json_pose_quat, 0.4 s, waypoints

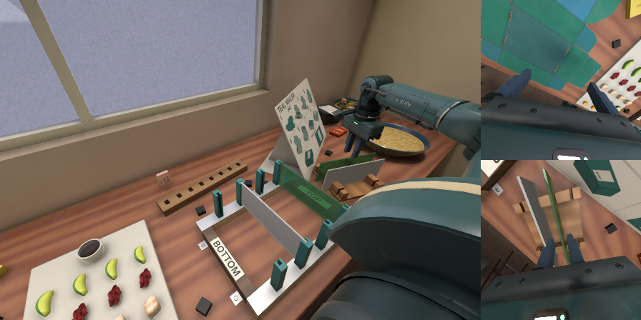R 322 -681 119, -1 0 -100, 94 -35 -1, 24. L 340 418 216, 0 0 -100, 30 -95 0, 110. Base. Camera 99 -52 490, 65 -48 -59, -60 -80 0
{"right": {"position": [0.322, -0.681, 0.119], "rotation": [0.001, -0.822, -0.569, 0.003], "gripper": 0.024}, "left": {"position": [0.340, 0.418, 0.216], "rotation": [0.000, -0.988, -0.153, 0.000], "gripper": 0.110}, "base": [0.000, 0.000, 0.000]}

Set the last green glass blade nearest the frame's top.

{"right": {"position": [0.322, -0.681, 0.059], "rotation": [-0.001, -0.822, -0.569, 0.000]}}
